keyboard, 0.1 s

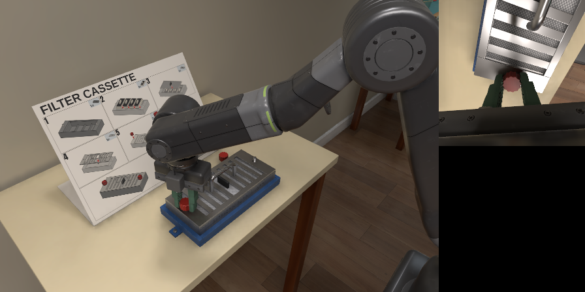R -76 575 548, 0 100 0, 92 0 -38, 25. Base. Camera 1496, 0 60 80, 100 0 0

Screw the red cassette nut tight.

> e10 z10
